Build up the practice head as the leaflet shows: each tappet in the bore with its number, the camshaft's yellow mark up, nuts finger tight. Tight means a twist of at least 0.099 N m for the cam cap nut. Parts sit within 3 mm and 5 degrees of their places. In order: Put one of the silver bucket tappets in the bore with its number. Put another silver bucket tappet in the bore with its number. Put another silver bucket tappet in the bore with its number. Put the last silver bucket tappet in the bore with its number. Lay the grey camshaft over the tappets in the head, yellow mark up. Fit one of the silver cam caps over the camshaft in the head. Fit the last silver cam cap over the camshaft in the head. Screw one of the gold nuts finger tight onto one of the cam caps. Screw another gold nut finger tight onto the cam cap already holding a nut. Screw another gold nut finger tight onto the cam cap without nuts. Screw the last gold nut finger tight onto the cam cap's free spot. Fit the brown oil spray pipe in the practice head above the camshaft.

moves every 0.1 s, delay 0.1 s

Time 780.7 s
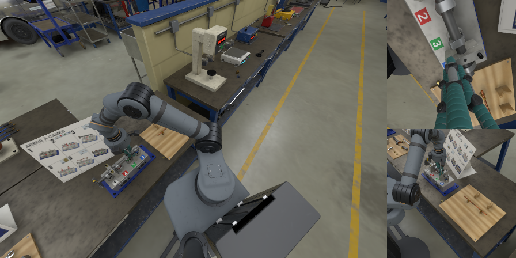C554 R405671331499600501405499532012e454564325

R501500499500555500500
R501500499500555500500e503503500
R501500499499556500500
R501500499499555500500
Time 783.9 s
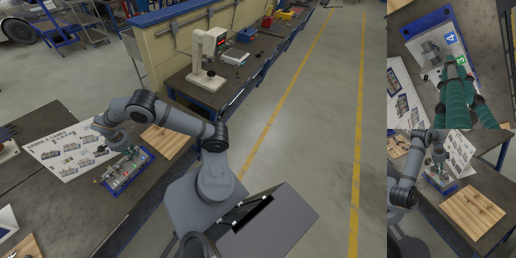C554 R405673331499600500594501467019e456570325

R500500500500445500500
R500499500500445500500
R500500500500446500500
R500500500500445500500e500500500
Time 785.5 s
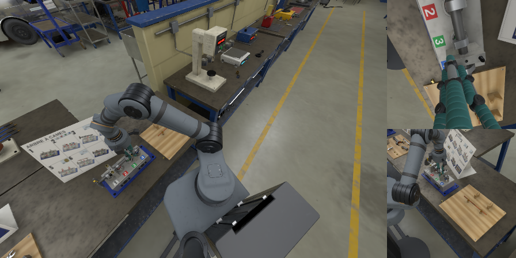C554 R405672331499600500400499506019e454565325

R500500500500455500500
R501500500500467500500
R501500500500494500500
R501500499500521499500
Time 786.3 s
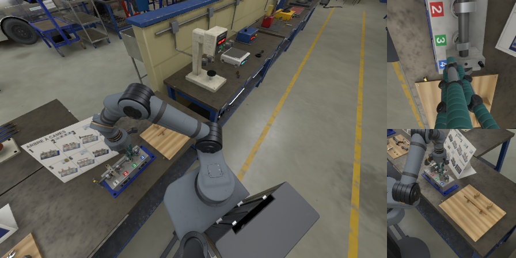C554 R405672331499600500400499500012e454565325

R501499499500555500500
R501499499499554500500
R501499500499554500500
R501499499499555500500
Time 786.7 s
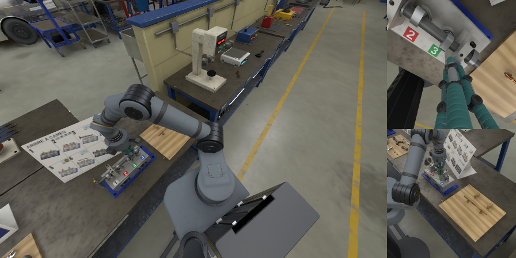C554 R405673331499600500439499579011e454566325

R501499499500555500500
R501499499500555500500e502505500
R501499499499555500500
R501499499499554500500
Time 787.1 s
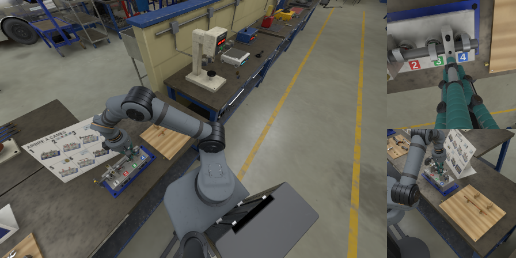C554 R405673331500600501507499600011e455568325

R501499499500554500500
R501499499500554500500
R501499499500555500500
R501499499500555500500
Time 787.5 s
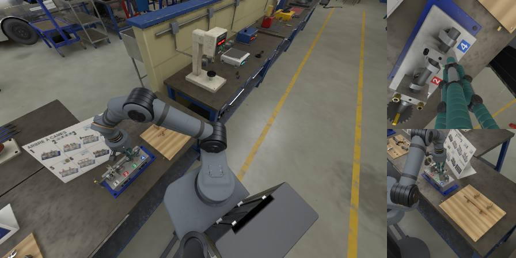C554 R405674331499600500583500556011e455569325

R501499499500554500500
R501499499500554500500
R501499499500553500500e503506500
R501499499500554500500
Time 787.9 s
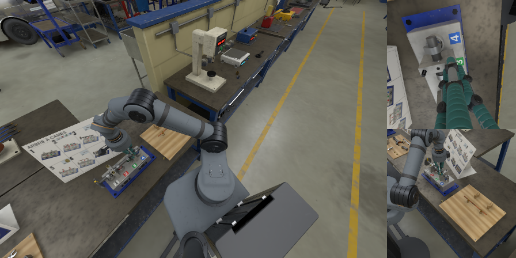C554 R405674331500600500598501478011e456570325

R501499499500554500500
R501499499500554500500
R501499499500555500500
R501499499499553500500
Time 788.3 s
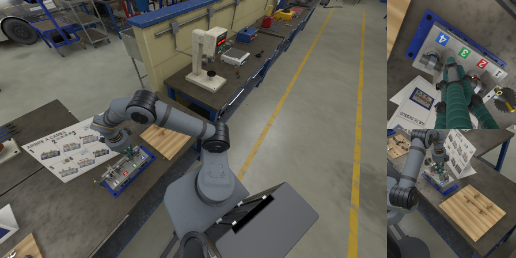C554 R405673331499600501552501415012e457571325

R501499499499534500500
hold
R501499499500504500500
hold
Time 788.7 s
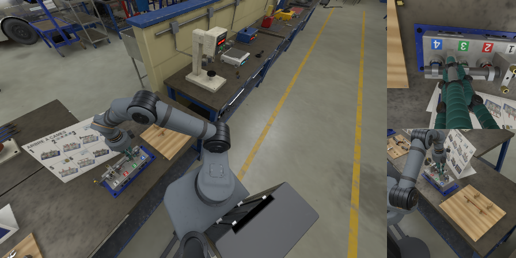C554 R405673331499600500516500401013e457572325

hold
R501499499500500500511
R501499499500499500500
R501499500
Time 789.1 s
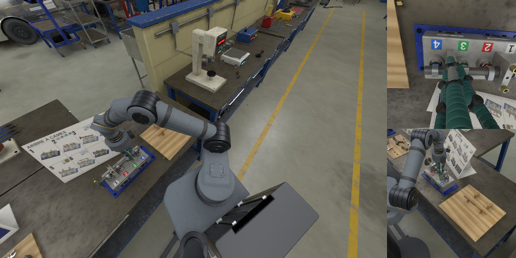C554 R405673331499600500516500401014e457572325

hold
hold
R500500500
hold
hold
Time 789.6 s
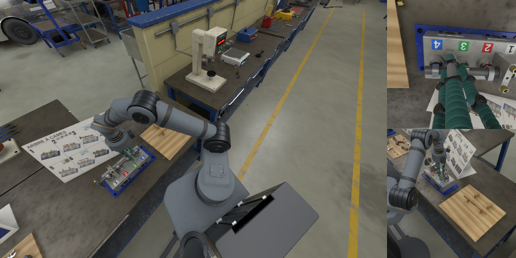C554 R405673331499600500516500401024e457571325

hold
R500488500
R502477500500499500510
R512472503500497499500
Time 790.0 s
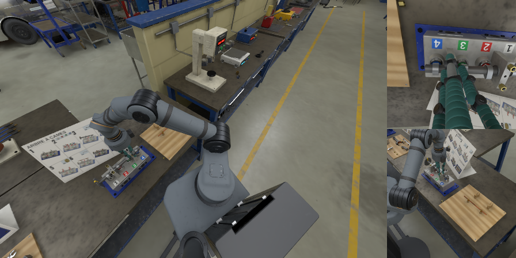C554 R405669331499600500517500401024e458570325

R523477507500494499500
R533497510500491500500
R540519511499489500500
R543530511499488499500
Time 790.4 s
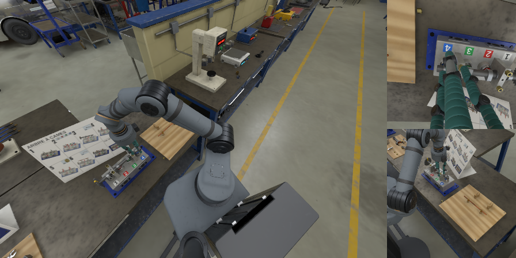C554 R417665334499600500527501404034e467563326

R542531511500489499500
R542531511500489499500
R541532511500489500500e518508506
R534536510500491500500e512515506
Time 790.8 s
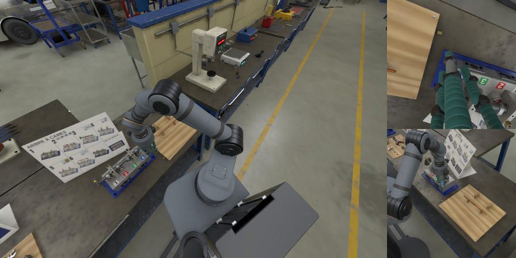C554 R433677338500600500541500409034e475564328

R525538507500493500500
R513533504
R504525501
R500516500
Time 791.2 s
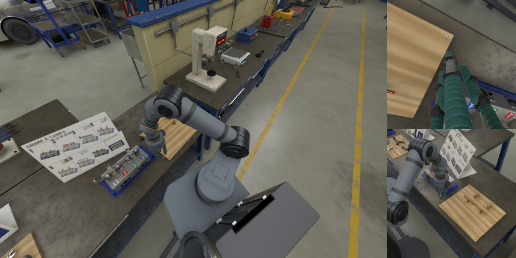C554 R444692341500600500551500414034e477570331

R500509500
hold
hold
hold
hold
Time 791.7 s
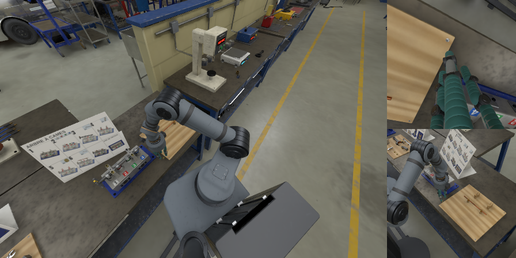C554 R444696341500600500551500414034e476574331

R498509495
R496518491
R495520491
R496517494
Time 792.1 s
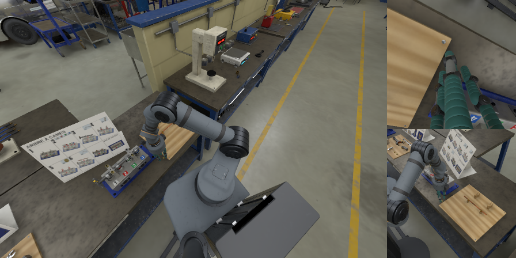C554 R443700339500600500551500414034e473577330

R499515497
R501513499500500500475
R501508501
R501503503
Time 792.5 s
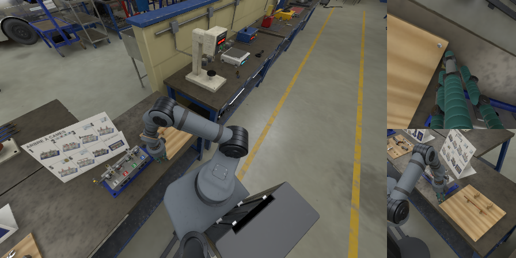C554 R442707338500600500551500414033e470582330

hold
hold
hold
hold
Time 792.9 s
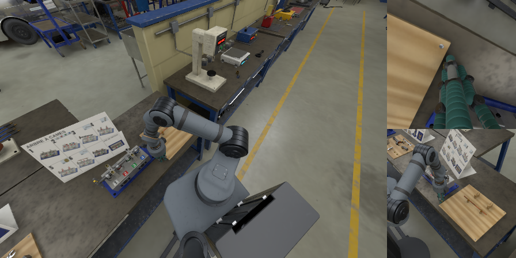C554 R442707339500600500551500414018e470583331

hold
hold
R500488501
R500478503499500500500
